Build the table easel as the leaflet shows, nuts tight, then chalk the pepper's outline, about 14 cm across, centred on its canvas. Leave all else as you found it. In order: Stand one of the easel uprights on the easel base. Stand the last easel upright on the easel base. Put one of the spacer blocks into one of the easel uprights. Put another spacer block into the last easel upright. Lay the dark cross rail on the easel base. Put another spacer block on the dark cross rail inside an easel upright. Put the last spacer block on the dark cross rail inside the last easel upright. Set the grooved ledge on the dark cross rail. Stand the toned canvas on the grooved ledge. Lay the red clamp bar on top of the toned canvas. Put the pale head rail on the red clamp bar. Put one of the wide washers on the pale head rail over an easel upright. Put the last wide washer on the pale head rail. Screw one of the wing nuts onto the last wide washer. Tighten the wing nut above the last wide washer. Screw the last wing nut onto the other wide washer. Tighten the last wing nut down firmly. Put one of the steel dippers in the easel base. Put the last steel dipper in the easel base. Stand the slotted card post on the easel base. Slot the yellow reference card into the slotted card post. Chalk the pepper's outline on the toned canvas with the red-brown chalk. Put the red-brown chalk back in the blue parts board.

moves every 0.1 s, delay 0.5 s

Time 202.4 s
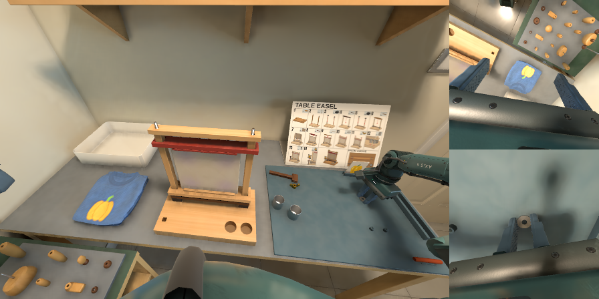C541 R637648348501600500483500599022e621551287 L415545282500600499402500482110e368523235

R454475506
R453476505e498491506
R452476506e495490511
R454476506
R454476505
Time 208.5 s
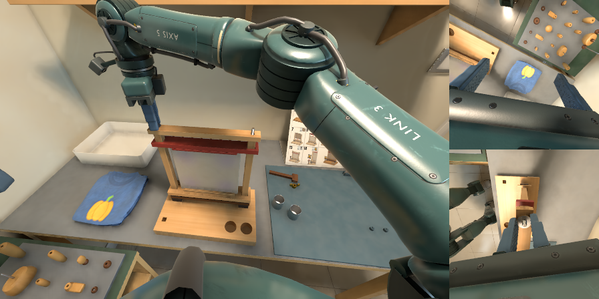C541 R455561345500600502484498599022e522516312 L415545282500600499402500482110e368523235

hold
hold
hold
hold
R500498500
R500492500
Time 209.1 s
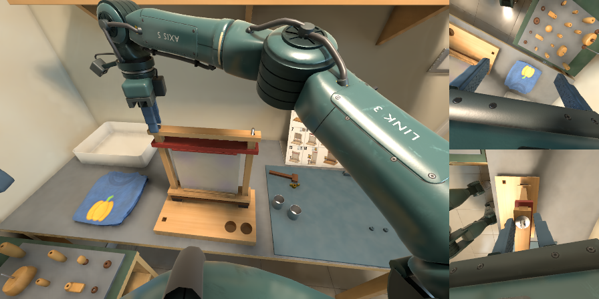C541 R455562345500600502485498599032e523516313 L415545282500600499402500482110e368523235

R499486500
R500484500
R500488500
R500494501
hold
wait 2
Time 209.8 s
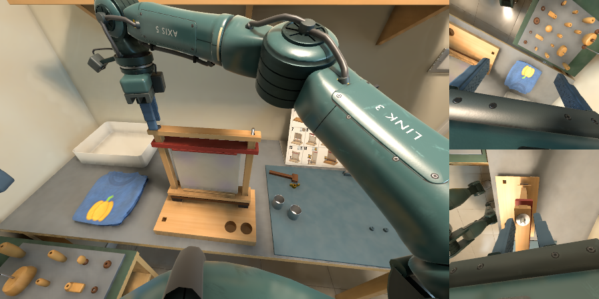C541 R455559345500600502485498599032e522515312 L415545282500600499402500482110e368523235

R503494501
R509490503
R524495508501500500500
R538504512
R546511515502500501500
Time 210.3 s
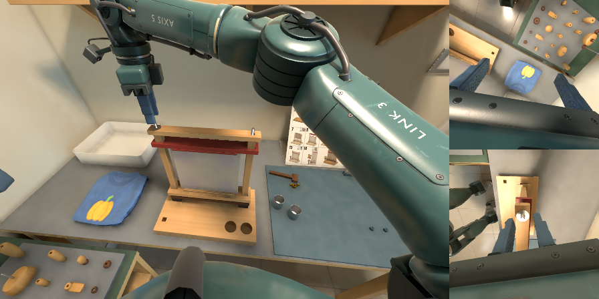C541 R455556345500600502485498599032e521514311 L415545282500600499402500482110e368523235

R546514516502501501500e551500513
R546516516502501501500
R545516515502500501500
R545516516
R545516516502501500500
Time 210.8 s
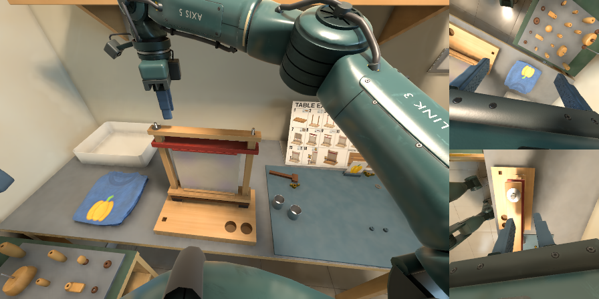C541 R467555349500600503485497599032e531512315 L415545282500600499402500482110e368523235

R542516515502501500500
R537514513
R527510509501500500500
R517506506
R507502503500500500500
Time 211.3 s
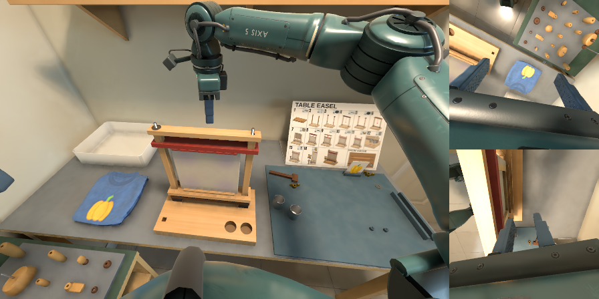C541 R493564359498600507486493599032e562515320 L415545282500600499402500482110e368523235

R502501501
hold
hold
hold
B499498501
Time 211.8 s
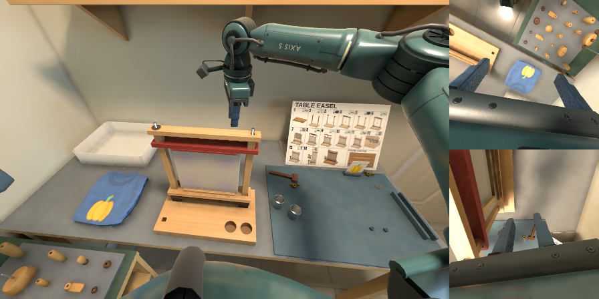C541 R506569363497600509486491599032e572518319 L415545282500600499402500482110e368523235

B497494503
B496489505
B494484507
B492480508
B491476510
B490473512
B488470514
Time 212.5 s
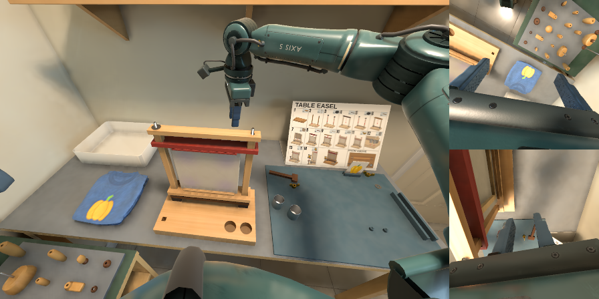C541 R506569363498600508486491599032e573518319 L415545282500600499402500482110e369523235

B487467515
B487465515
B487464516
B486463516
B485462517
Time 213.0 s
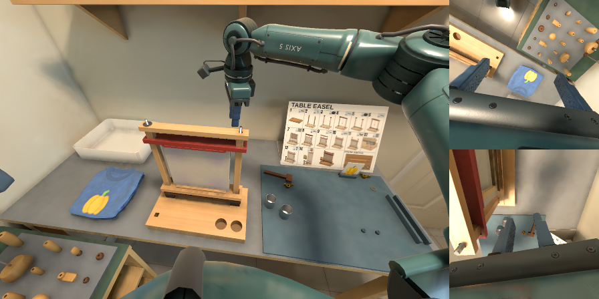C541 R506569363497600509486491599032e572518319 L415545282500600499402500482110e368523235

B486462517
B486463517
B487464516
B487466515
B488468514
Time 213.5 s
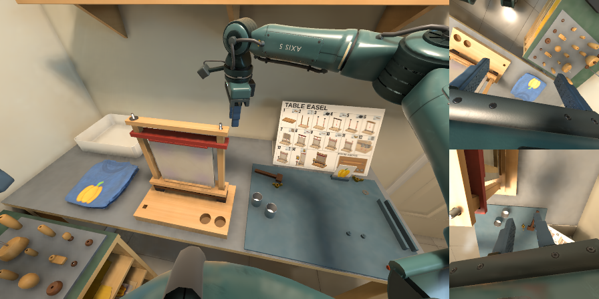C541 R506569363497600508486491599032e572518319 L415545282500600499402500482110e368523235

B489471513
B490474511
B491478510
B493482508
B495486506
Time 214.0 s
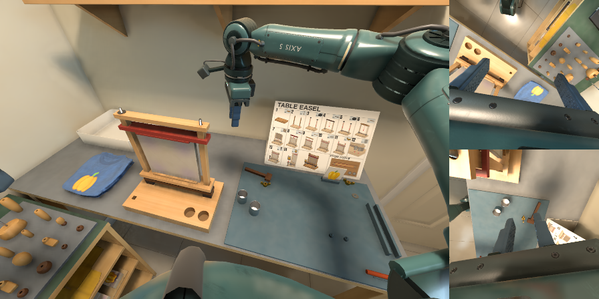C541 R506569363497600509486491599032e572518319 L415545282500600499402500482110e368523235

B496490504
B498495503
hold
hold
hold
